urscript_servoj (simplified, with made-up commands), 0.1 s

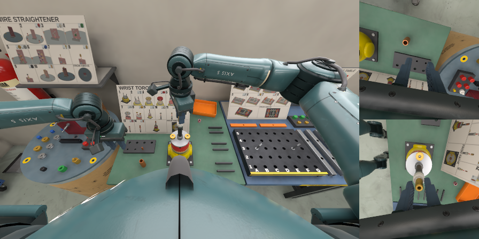R joints 89 16 -86 99 -90 94 -26, 415 -2 303, 1 1 -100, 95 31 1, 22. L joints 93 64 -108 129 -99 77 -114, 341 242 218, 0 0 -100, -1 100 0, 30. Torso joints 498. Base. Head 0 49. Camera 107 0 644, 66 0 -75, 0 -100 0
right: servoj([1.5560, 0.2863, -1.4991, 1.7209, -1.5795, 1.6333, -0.4500])
right: rq_move(204)
left: servoj([1.6280, 1.1188, -1.8905, 2.2509, -1.7213, 1.3486, -1.9826])
left: rq_move(186)
set_torso([0.498])
set_base([0.000, 0.000, 0.0000])
set_head([-0.0008, 0.8503])

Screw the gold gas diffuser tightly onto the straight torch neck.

right: servoj([1.5559, 0.2890, -1.4994, 1.7275, -1.5846, 1.6293, -0.8997])
set_head([-0.0020, 0.8486])
